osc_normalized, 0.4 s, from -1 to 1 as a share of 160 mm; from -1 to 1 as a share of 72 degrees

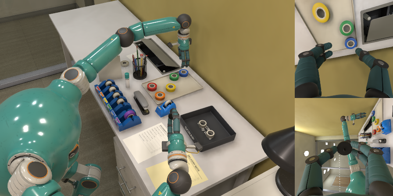R 539 8 289, -10 99 12, -3 11 -99, 31, tips 0 -24 146, 12 24 147, -12 24 147. L 576 592 123, 6 1 -100, -29 96 0, 59, tips 0 38 145, 12 -37 147, -12 -37 147. Base. Camera 517 -656 985, -8 73 -68, 99 10 0

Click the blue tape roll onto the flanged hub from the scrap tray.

[0.000, 0.000, 0.000, 0.000, 0.000, 0.000, 0.73, 0.000, 0.000, 0.000, 0.000, 0.000, 0.000, 0.000, 0.000, 0.000, 0.000, 0.000, 0.000, 0.000, 0.000, 0.000, 0.06, 0.000, 0.000, 0.000, 0.000, 0.000, 0.000, 0.000, 0.000, 0.000, 0.000, -0.005, -0.005]
